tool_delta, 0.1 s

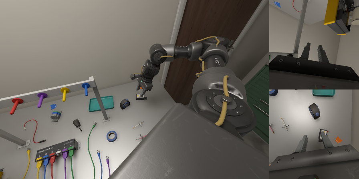R 34 532 495, -27 96 4, -39 -15 91, 46. L -594 403 77, -73 47 49, -56 -2 -83, 27. Base. Head -46 46. Camera 1534, 0 72 70, 100 0 0

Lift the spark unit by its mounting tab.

R475508521496494510500 L505500503499502498500 B500500500
